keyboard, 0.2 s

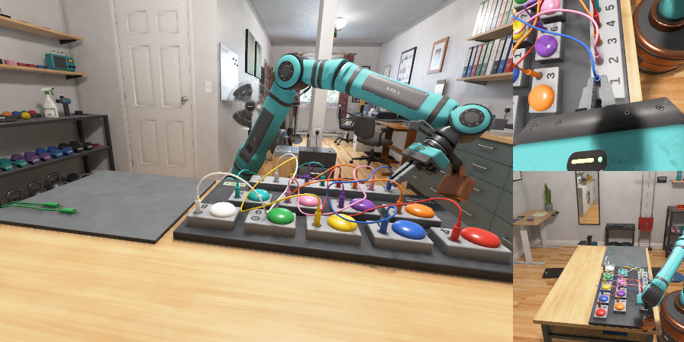R 389 213 648, -69 72 2, 3 0 100, 10. Base. Camera 289, 1 29 96, 100 -3 0

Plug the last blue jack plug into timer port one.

> f7 x10
